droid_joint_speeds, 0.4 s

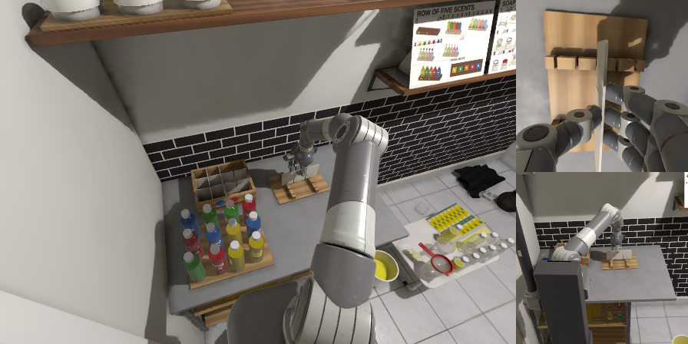R joints 34 72 25 66 -44 50 -23, 733 -233 127, 12 1 -99, 99 11 12, 0, tips 0 -11 175, 30 9 178, 0 10 177, -30 10 177. Torso joints 962. Base. Camera 16 139 1028, 63 -15 -76, -23 -97 0

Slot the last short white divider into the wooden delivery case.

[-0.02, -0.24, 0.12, 0.20, -0.04, 0.11, -0.35, 1.00, 0.000, 0.000, 0.000, 0.000, -0.003, -0.001, 0.000, 0.000, 0.000, 0.000, 0.000, 0.000, 0.000, 0.000, 0.000, 0.000]
